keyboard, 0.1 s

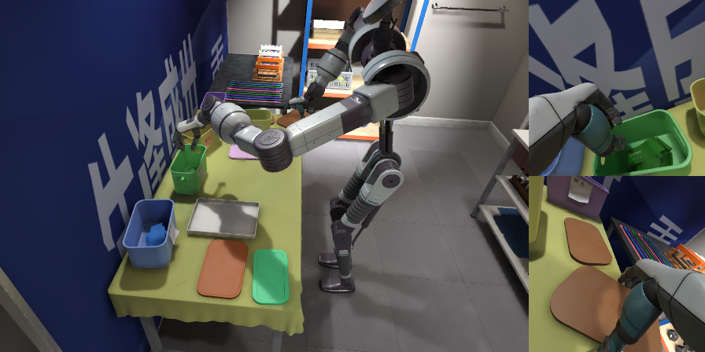R 218 1108 1992, -4 100 1, -77 -4 64, 119, tips 21 -17 150, 30 134 151, 6 134 152. L -335 910 1345, -12 99 1, 99 11 10, 23, tips 21 -36 153, 30 -79 155, 6 -80 154. Base. Camera 1125, 2 63 78, 100 -2 0

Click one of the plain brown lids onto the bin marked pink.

R> d4 w7 e3 x3 L> x1
